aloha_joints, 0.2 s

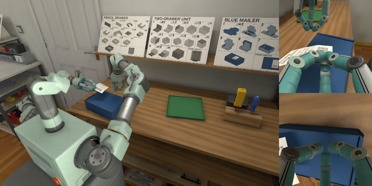R joints 112 -6 -98 61 -95 91 -21, 554 147 157, 14 24 -96, -49 -83 -28, 10, tips 0 -13 147, 11 7 147, -11 6 147. L joints 31 71 -12 109 -67 72 -131, 456 275 178, 33 -90 -29, -78 -43 46, 0, tips 0 6 146, 6 -3 146, -7 -4 146. Torso joints 205. Base. Camera -180 -534 738, 70 48 -53, 54 -84 -4
[0.543, 1.241, -0.204, 1.895, -1.174, 1.257, -2.279, 0.00, 0.000, 0.006, 0.146, 0.006, -0.003, 0.146, -0.007, -0.004, 0.146, 1.957, -0.097, -1.706, 1.057, -1.652, 1.590, -0.373, 0.07, 0.000, -0.013, 0.147, 0.011, 0.007, 0.147, -0.011, 0.006, 0.147, 0.205, 0.000, 0.000, 0.000]

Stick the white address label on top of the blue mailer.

[0.681, 1.112, -0.329, 1.795, -1.194, 1.471, -2.450, 0.05, 0.000, -0.008, 0.138, -0.011, 0.007, 0.134, 0.011, 0.007, 0.133, 1.957, -0.098, -1.706, 1.057, -1.653, 1.590, -0.371, 0.07, 0.000, -0.013, 0.146, 0.011, 0.007, 0.146, -0.011, 0.006, 0.146, 0.205, 0.000, 0.000, 0.000]
